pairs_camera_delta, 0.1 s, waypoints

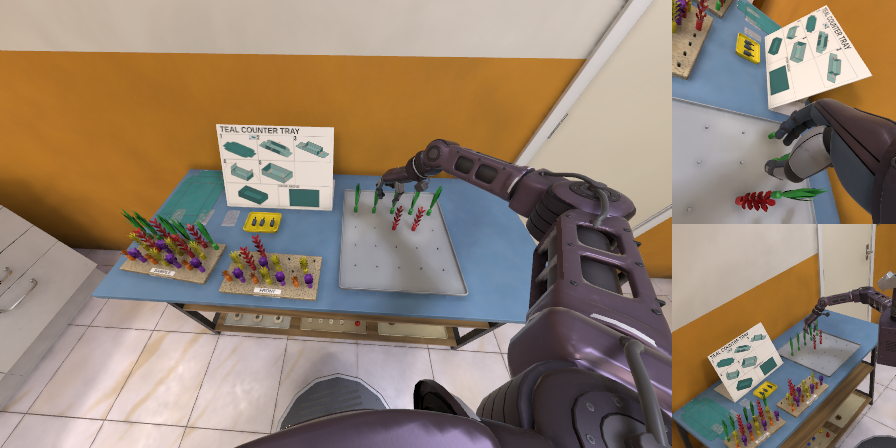R 159 -81 680, 0 65 76, -82 -44 37, 28, tips 13 19 105, 20 59 106, 5 60 106, -8 34 56, -18 33 50. Base. Head -12 50. Camera 646, 0 -64 -77

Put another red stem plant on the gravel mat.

position x=+52 y=+5 z=+30 rotation rx=+0.1 ry=-0.6 rz=-1.2 grip=-1 thumb thumb_x=+0 thumb_y=+0 thumb_z=+0 index index_x=+0 index_y=+0 index_z=+0 middle middle_x=+0 middle_y=+0 middle_z=+0 ring ring_x=+0 ring_y=+0 ring_z=+0 little little_x=+0 little_y=+0 little_z=+1 | base forward=+0 left=+0 turn_left=+0.0 | head pan=+0.3 tilt=-0.1
